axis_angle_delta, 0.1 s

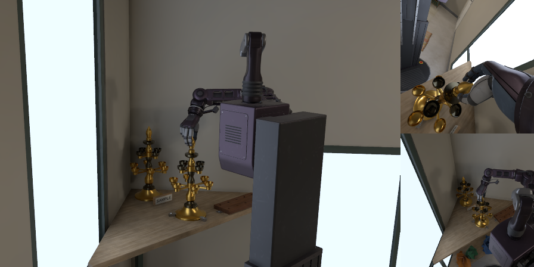R 460 -122 317, 0 0 -100, -35 94 0, 27, tips 13 20 104, 20 61 105, 5 60 105, -9 33 55, -18 33 50. Base. Camera -804 1033 704, 71 -68 -20, -69 -73 2

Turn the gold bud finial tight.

position: -0.1 -0.1 0.0; rotation: -0.03 -0.03 -1.00 12.3; gripper: 2.3; thumb: 0.0 0.4 -0.1; index: -0.1 -0.3 -0.1; middle: 0.0 -0.4 -0.1; ring: 0.0 0.1 -0.1; little: 0.1 0.0 -0.1
base: 0.0 0.0 0.0
